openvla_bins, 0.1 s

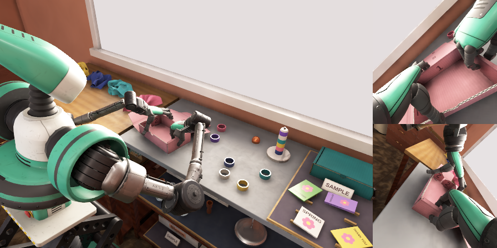R -43 82 1227, -8 75 65, -67 -52 52, 1, tips 16 35 123, 17 56 122, 6 46 61, -10 43 56, -22 42 51. L -134 17 1302, 6 80 60, -73 45 -52, 96, tips 15 36 106, 21 -130 107, 3 -131 108, -13 -130 104, -31 -125 83. Base. Camera 1590, 0 -83 -56

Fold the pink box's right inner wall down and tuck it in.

128 129 129 123 131 123 0 128 128 128 128 128 128 128 128 128 128 128 128 128 128 128 128 128 128 128 128 128 255 128 128 128 128 128 128 128 128 128 128 128 128 128 128 128 128 128 128
